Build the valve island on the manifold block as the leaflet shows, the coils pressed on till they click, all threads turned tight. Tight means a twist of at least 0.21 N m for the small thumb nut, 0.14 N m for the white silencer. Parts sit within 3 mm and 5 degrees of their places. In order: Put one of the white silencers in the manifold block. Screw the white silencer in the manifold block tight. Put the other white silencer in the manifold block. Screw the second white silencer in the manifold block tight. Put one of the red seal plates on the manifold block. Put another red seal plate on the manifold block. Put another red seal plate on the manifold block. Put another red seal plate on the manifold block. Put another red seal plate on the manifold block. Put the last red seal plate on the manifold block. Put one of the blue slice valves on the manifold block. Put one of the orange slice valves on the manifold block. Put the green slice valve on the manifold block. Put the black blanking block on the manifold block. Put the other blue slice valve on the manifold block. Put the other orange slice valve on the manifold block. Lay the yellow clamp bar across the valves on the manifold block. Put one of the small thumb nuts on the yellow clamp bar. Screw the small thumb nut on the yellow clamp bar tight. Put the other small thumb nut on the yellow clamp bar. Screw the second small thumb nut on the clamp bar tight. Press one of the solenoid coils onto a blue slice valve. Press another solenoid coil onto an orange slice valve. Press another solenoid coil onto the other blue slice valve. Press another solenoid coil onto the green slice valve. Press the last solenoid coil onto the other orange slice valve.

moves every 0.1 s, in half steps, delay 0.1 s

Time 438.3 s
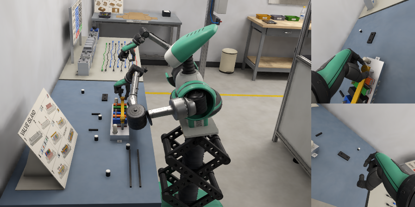C526 R464666745500600500400500491016t517525606i517568608m507544574r490540566l479539559e556661775 L466694672500600500581500442012t515473624i517437626m507456570r490458562l479459557e489675577

Lt497482496i503517494
Lt497481496i503517494
Lt498480496i503517494
Lt500479496i502518494
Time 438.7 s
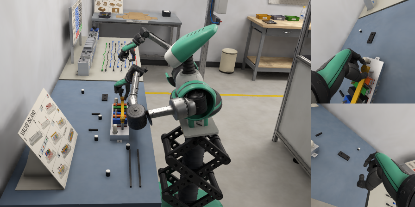C526 R465666745500600500400500491016t517525606i517568608m507544574r490540566l479539559e556661775 L466694672500600500581500442011t509473625i521439626m507456570r490458562l479459557e489675577

Lt502479497i501518495
Lt504479497i498517495
Lt496497500i504500500
Lt496500499i505496500
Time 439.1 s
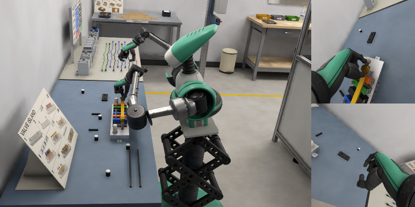C526 R465666745500600500400500491016t517525606i517568608m507544574r490540566l479539559e556661775 L466694672500600500581500442004t501469625i529444626m507456570r490458562l479459557e489675577

Lt497502499i504495500
Lt503505500i498493501
Lt511507500i490491500
Lt516507500i484493500
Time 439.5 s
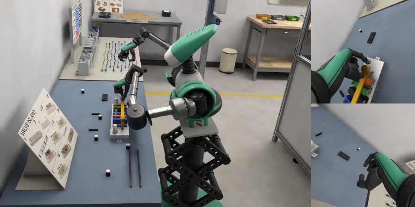C526 R464667745500600500400500491016t517525606i517568608m507544574r490540566l479539559e556661775 L465694672500600500581500442011t500473624i530438626m507456570r490458562l479459557e489675577

Lt515503500i487497500
Lt509497499i493504499
Lt503488498i499513498
Lt501482497i502518496
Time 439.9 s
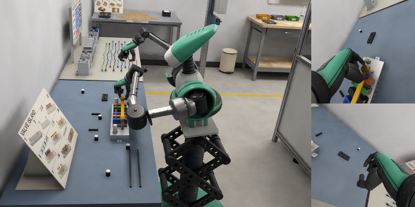C526 R464666745500600500400500491016t517525606i517568608m507544574r490540566l479539559e556661775 L466694672500600500581500442016t517476624i515435626m507456570r490458562l479459557e489675577

Lt497483497i503516496
Lt497484496i503516495
Lt496483496
Lt497482495i503517494
